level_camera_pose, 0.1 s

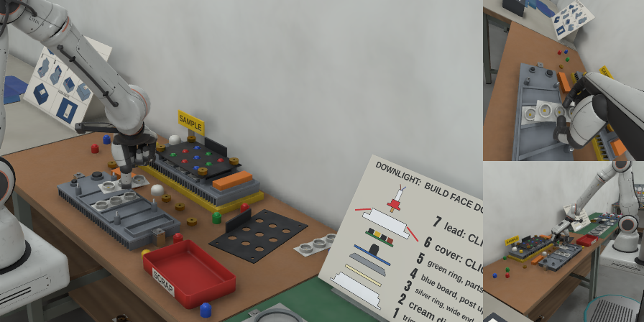R -283 824 1676, 0 100 1, -10 -1 100, 11, tips 24 42 155, 25 86 157, 9 64 89, -14 61 79, -31 60 72. Base. Camera 909, 1 41 91, 100 -1 0
R429706669500600501490499600011t500500500i500500500m500500500r500500500l500500500 B500500500

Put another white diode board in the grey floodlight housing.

R419708676500600502489498599000t502518492i503483492l501500500
